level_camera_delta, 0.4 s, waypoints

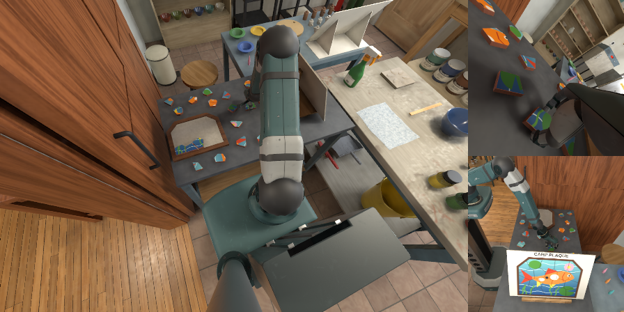R 88 801 703, 14 99 3, -21 0 98, 26, tips 15 17 124, 16 73 125, 7 44 69. Base. Camera 817, 0 90 43, 100 0 0

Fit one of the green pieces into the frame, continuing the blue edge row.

R502500500499545532485t500504500i500496499m500500500 B500500500
